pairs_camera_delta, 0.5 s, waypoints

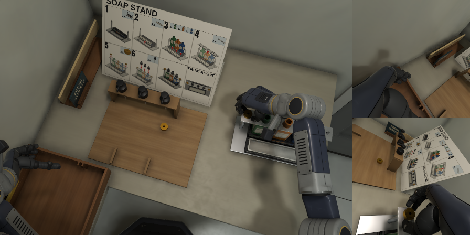R 223 -12 995, 2 35 94, -73 -63 25, 27, tips 15 26 124, 24 68 125, 6 67 125, -10 40 66, -21 39 59. L -367 110 897, 60 -2 80, 75 36 -56, 96, tips 15 12 123, 21 -106 124, 4 -106 125, -13 -107 122, -28 -104 102. Base. Camera 1072, -1 -35 -94

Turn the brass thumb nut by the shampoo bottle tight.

R: position x=+0 y=+0 z=+1 rotation rx=-0.1 ry=-0.9 rz=-1.5 grip=-6 thumb thumb_x=+0 thumb_y=+3 thumb_z=+0 index index_x=+0 index_y=-2 index_z=+0 middle middle_x=+0 middle_y=-4 middle_z=+0 ring ring_x=+0 ring_y=+0 ring_z=+1 little little_x=+0 little_y=+0 little_z=+1 | L: position x=+0 y=+0 z=+0 | base forward=+0 left=+0 turn_left=+0.0
